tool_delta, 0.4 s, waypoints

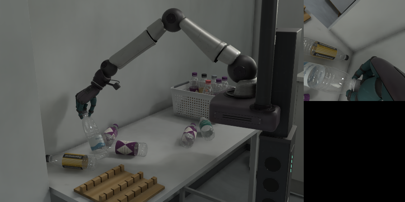R -307 517 1511, -18 97 18, -73 -1 -68, 11, tips 15 28 124, 15 65 125, 7 44 70, -10 41 62, -21 40 56. Base. Camera 1453, -1 29 96, 100 2 0

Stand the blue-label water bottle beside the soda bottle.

R510501402501528500498t500501500i500498500m500500501r500500500l500500500
